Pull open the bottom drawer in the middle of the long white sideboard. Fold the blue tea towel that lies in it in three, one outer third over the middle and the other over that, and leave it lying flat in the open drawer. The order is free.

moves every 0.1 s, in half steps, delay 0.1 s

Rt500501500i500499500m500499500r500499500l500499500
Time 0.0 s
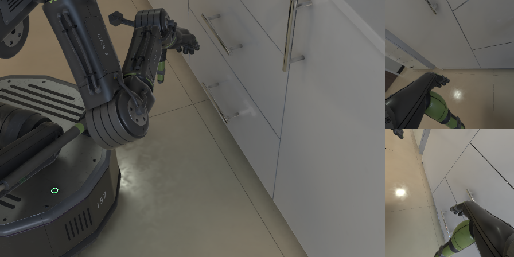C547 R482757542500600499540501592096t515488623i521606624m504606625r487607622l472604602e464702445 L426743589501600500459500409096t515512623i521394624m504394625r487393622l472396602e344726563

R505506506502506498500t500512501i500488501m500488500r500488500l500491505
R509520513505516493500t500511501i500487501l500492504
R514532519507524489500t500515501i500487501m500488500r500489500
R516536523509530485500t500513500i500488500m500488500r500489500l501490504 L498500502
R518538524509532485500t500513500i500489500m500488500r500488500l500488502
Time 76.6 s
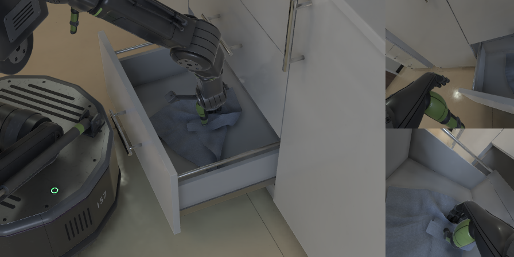C547 R503825560501600497498503600023t516535622i521573625m504575624r488573622l472574610e498709504 L426754589501600500460501409096t515512623i521394624m504394625r487393622l472396602e344737563

Ri500500501m500499501r500497500l500497500
R497512488t499493502
R497512486t499488503i500505501m500504501r500504500l500504501
R497514486496498498500t499479503i500511501m500510501r500512500l500511501
R496514484498498498500t499475502i500514501m500512501r500516500l501513500
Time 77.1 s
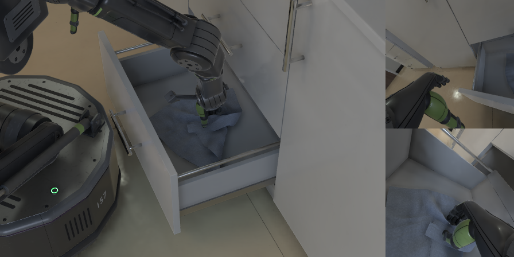C547 R503825559501600497498503600033t515528623i521575625m504577625r488576622l472578611e498709504 L426754589501600500459501409096t515512623i521394624m504394625r487393622l472396602e344737563

R496514484t500475500i500514500m500512500
R496514484498500500500t500478499i501511499m500509500l500507498
R497514488t501483499i501509499m500507500l500504499
Rt500488499
R497512492498500500500i501506500
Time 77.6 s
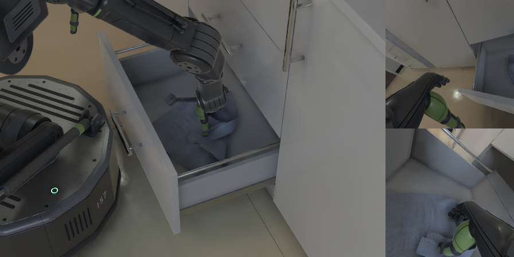C547 R503825557501600498498502600072t515501624i521588625m504589624r488587622l472590609e498709502 L426754589501600500459501409096t515512623i521394624m504394625r487393622l472396602e344737563

Rt500499500i500500501m500501501r500495500l500494500
Rt500509501i500495500m500498501
Rt501517501i500492500m500496501
Rt501522500i500489500m500495500
R495508492t501518500i500492500m500495500r500498500l500499500
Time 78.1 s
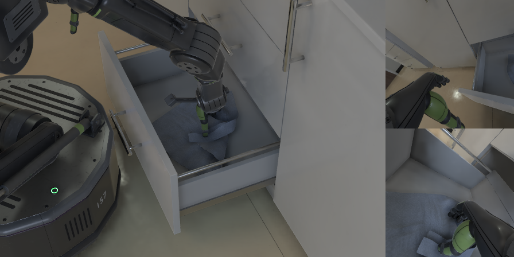C547 R503825557501600498498502600056t515511624i521581625m504585625r488583622l472584609e498709502 L426754589501600500460501409096t515512623i521394624m504394625r487393622l472396602e344737563

R495494494t501511500m500496500r500496500l500496500
R496484498i500496500m500495501r500493500l500493500
R498484502i500497500m500495500r500492500l500492500
Rt500488500i500509500m500504500r500508500l500508500
Rt499487500i500512500m500507500r500512500l500512500
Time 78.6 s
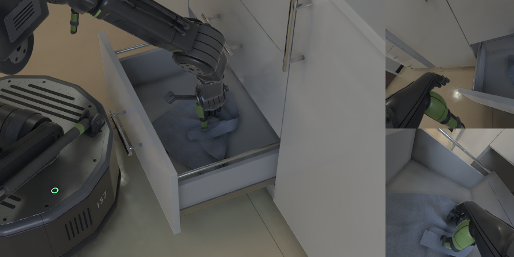C547 R502822557501600497498503600046t516517624i521577625m504580625r488576622l472578609e499708499 L426754589501600500460500409096t515512623i521394624m504394625r487393622l472396602e344737563

hold
Rt500495500i500504500
hold
R500488500m500501500
R498468498
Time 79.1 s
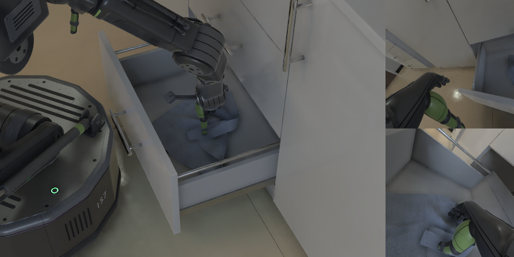C547 R503821557501600497498503600066t515506624i521587625m504587625r488588622l472589609e500707498 L426754589501600500459500409096t515512623i521394624m504394625r487393622l472396602e344737563

R496456496500504500500
R497458492502512500500
R501466490502516502500
R507468485502518500500
R507470485504524500500
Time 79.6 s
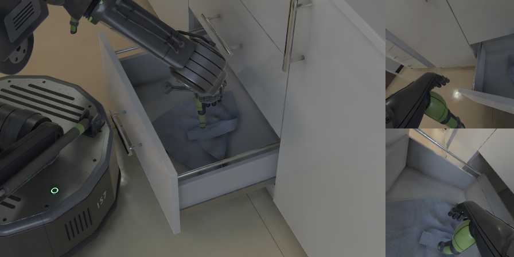C547 R503811554501600498510502599066t515506625i521587625m504587625r488588622l472589609e497707482 L426754589501600500460500409096t515512623i521394624m504394625r487393622l472396602e344737563

R506474479504530498500
R508474479504534498500
R510474475504534500500
R510474475504534500500
R508476477504534498500
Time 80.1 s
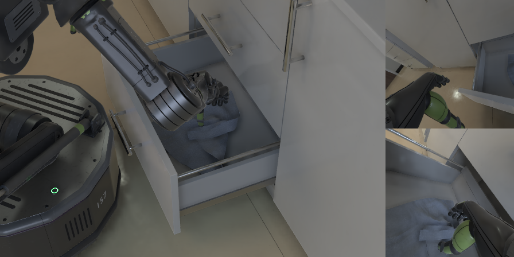C547 R504805548501600501537499593066t515506625i521587625m504587625r488588622l472589609e484714465 L426754589501600500459500409096t515512623i521394624m504394625r487393622l472396602e344737563

R508478479504530498500
R506482483504524500500
R503490490502514500500
hold
hold
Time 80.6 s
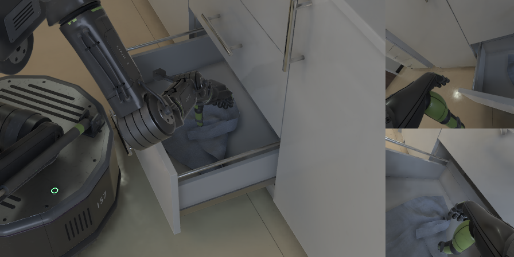C547 R505802544502600503553496585066t515506625i521587625m504587625r488588622l472589609e474718459 L426754589501600500459500409096t515512623i521394624m504394625r487393622l472396602e344737563

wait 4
R500498502
hold
R500498502
hold
hold
R510508515498512500500t500506500i500494500m500494500r500494500l500494500
R521516528498524500500t500512500i500488500m500488500r500488500l500489500
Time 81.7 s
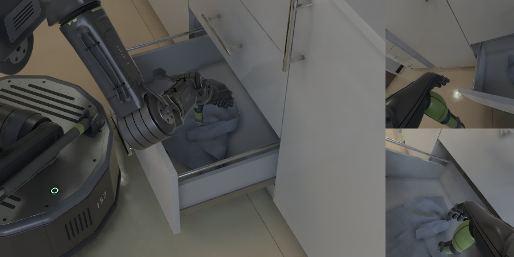C547 R506803546502600503555497583065t515507625i521586625m504586625r488587622l472588609e473719460 L426754589501600500459501409096t515512623i521394624m504394625r487393622l472396602e344737563

R528522537498530502500l500490500e473546553
R530524539498534502500t500509500i500496500m500498500r500495500l500496500e472546561
R530526541498534502500t500502500i500498500m500498500r500498500l500498500
R528528541498534500500t500508498i500494499m500497499l500499500
R530534543496536498500t501518496i500488498m500492499
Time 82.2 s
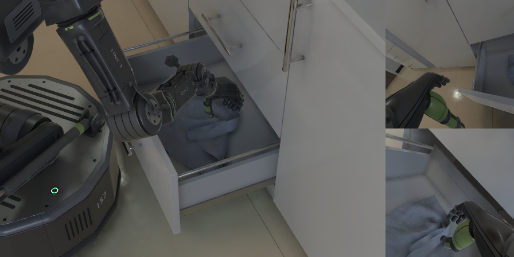C547 R514811557501600500580499561038t515521624i521573625m504575625r488576622l472578609e465731477 L426754589501600500459501409096t515512623i521394624m504394625r487393622l472396602e344737563

R530544541496534498500t500499500i500501500m500499500
R525554534494528497500i500505501
R519558526493522495500i500507501
R510548517495514494500
R505534508
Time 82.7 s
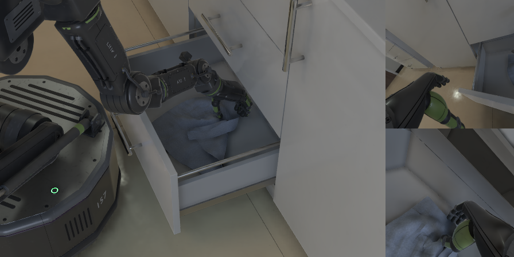C547 R519824564503600496590500543041t515519624i521575625m504575625r488576622l472578609e460736501 L426754589501600500460500409096t515512623i521394624m504394625r487393622l472396602e344737563

R502516502
R500504500
hold
hold
R500506496498500502500
R500506496496500504500t501502500
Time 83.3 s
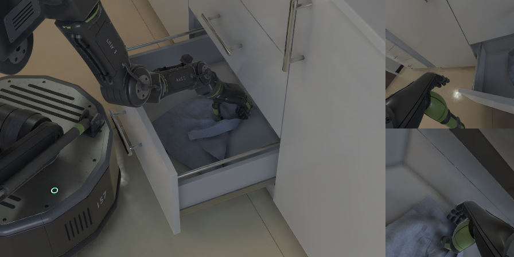C547 R520825564501600495590501543043t514517624i521575625m504575625r488576622l472578609e460736504 L426754589501600500459501409096t515512623i521394624m504394625r487393622l472396602e344737563

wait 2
Rt501501500
hold
R498506496t502495500i500507500m500507500r500506500l500507500
R498508496t502490500i500511500m500509500r500509500l500509500
R495510494t502489500i500512500
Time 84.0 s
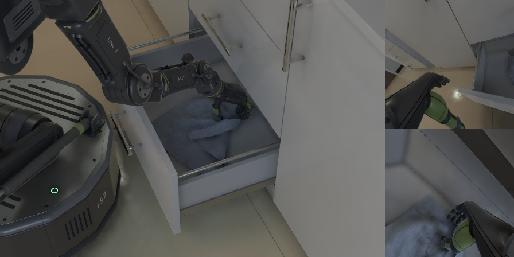C547 R520825564501600495590501543053t515514624i521582625m504582625r488583622l472585609e461736504 L426754589501600500459501409096t515512623i521394624m504394625r487393622l472396602e344737563

R493510493t502489500i500510500
R491512493i501507500m500502500
R491512493t501493500m500502500
R491512491t501494501
R491512491t501494501i501502501
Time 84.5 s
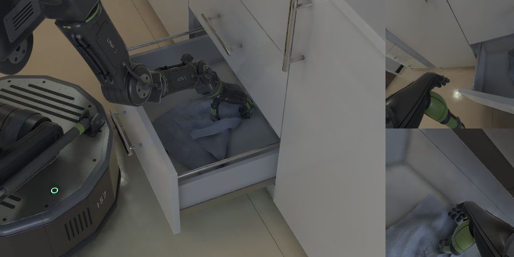C547 R519825564501600495590501543061t515510624i521588625m504585625r488585622l472587609e460736504 L426754589501600500459501409096t515512623i521394624m504394625r487393622l472396602e344737563

R491512491
Rt501493500i501500500
Rt500501500i500499500m500499500r500496500l500497500
Rt500509499i500495500m500497500
Rt501517498i499492500m500496500
Ri500491500m500496500l500498500
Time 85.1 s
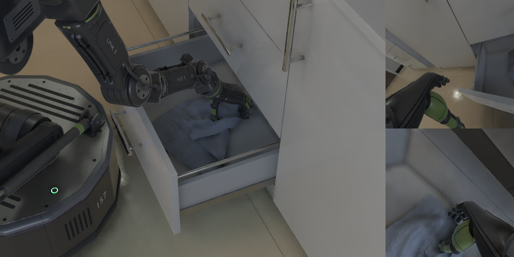C547 R519825564501600495590501543055t515515624i521586626m504583625r488581622l472584609e460736503 L426754589501600500460501409096t515512623i521394624m504394625r487393622l472396602e344737563

Rt501511499m500496500r500497500l500496500
R493514493498500500500i500493500m500496500r500496500l500496500
R491512491t500495501i500498500m500501500r500501500l500501500
R489512489t500483502i500506500m500509500r500510500l500508500
R489512491t500475502i500512500m500515500r500516500l501512499
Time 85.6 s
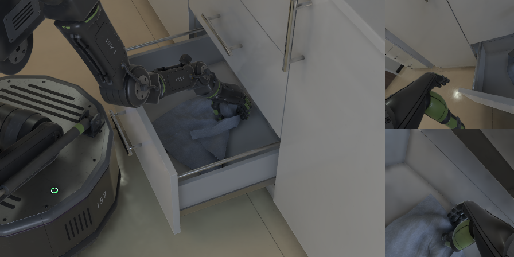C547 R519825564502600495590500543044t515524623i521583625m504582625r488582622l472584609e459736503 L426754589501600500460501409096t515512623i521394624m504394625r487393622l472396602e344737563

R489512491t500474501i500513500l500512497
R489514489t501475499m500507500
R489514489t502482498i500502500
R489512489t502488498
hold
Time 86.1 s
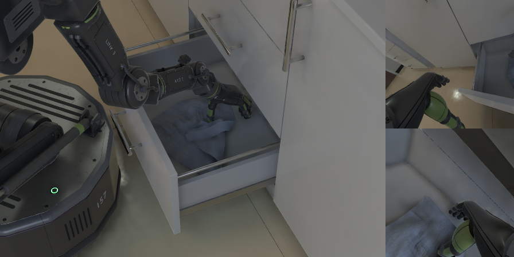C547 R517826563502600495590501543087t515494623i521596625m504595625r488594622l473592608e458737502 L426754589501600500459501409096t515512623i521394624m504394625r487393622l472396602e344737563

R491510491t501498500
Rt501501500i500497500
Rt501504501m499497501
Rt501505501i500497500
Rt501499501i500505501m499504501r500508500l500507497
R493512493t501497500i500508500m499507501r500509500
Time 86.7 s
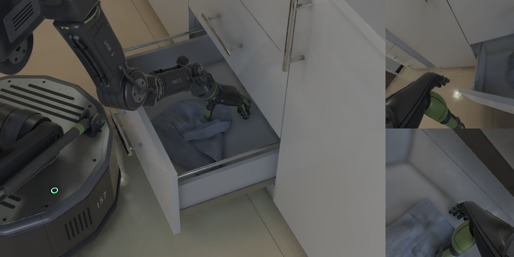C547 R517826563502600495590500543089t515492623i521595626m504597625r488596622l473593608e458737502 L426754589501600500459501409096t515512623i521394624m504394625r487393622l472396602e344737563

R491514491498500500500t501496499i500509499m499508501l500507497
R489514489m500508501l499506497
R491512489i500503499m500509500
R491512489t501500500
Rt501502501m500507500
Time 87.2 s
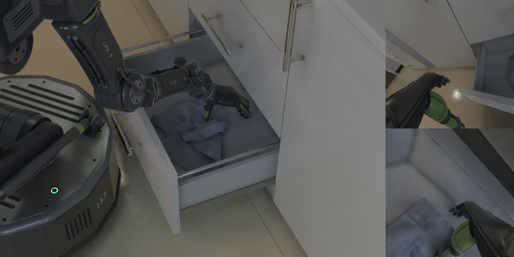C547 R515826562503600495590499543096t515488622i521602626m504603625r488603622l472603603e456737501 L426754589501600500459501409096t515512623i521394624m504394625r487393622l472396602e344737563

R495512492t501503501
R495512492500500502500t501504501
Rt501505501
Rt502506501m499502500
R497510494t502505501m500501500
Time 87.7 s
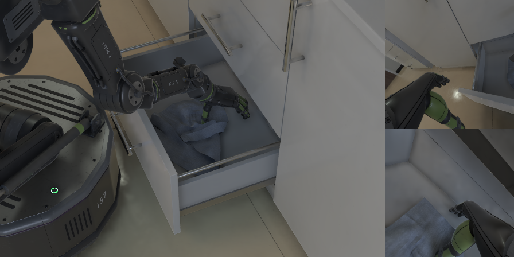C547 R515826562503600496590499543096t515491623i521602626m504607625r488603622l472603603e456737500 L426754589501600500459501409096t515512623i521394624m504394625r487393622l472396602e344737563

R497496494m500499500
R497482494
R500482498m500497500
Rt499498501m500497500
Rt499497500
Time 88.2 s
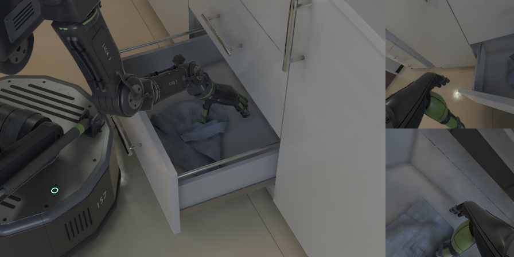C547 R514824562502600495590500543095t516493624i521602626m504604625r488603622l472603603e456738498 L426754589501600500460500409096t515512623i521394624m504394625r487393622l472396602e344737563

Rt499497500
hold
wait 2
R500498498
hold
hold
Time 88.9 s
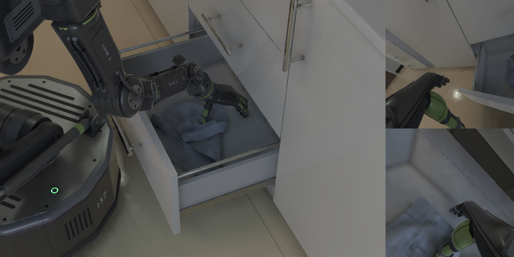C547 R514823561502600495590500543096t516491624i521602626m504604625r488603622l472603603e456738497 L426754589501600500459500409096t515512623i521394624m504394625r487393622l472396602e344737563

hold
R500502504503502492500
R499506506507502485500e484502506
R496506504505500487500
hold
R498500500
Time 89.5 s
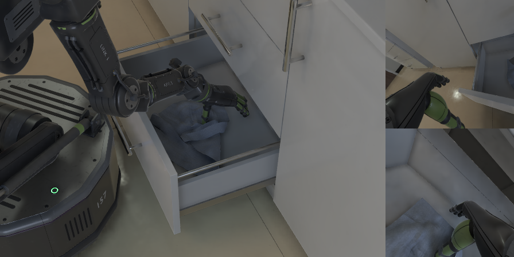C547 R514824562510600499590492543096t515490624i521602625m504604625r488603622l472603603e453738498 L426754589501600500459500409096t515512623i521394624m504394625r487393622l472396602e344737563

hold
Rt500507501i500497500m500494500r500495500l500496502
R504502500t500513501i500490500m500488500r500489500l501491504
R508502501500500500500m500488500
R510502503t501512500m500488500r500489500l500494503
R511502505t501511500i500493499m500489500r500489500l500490503
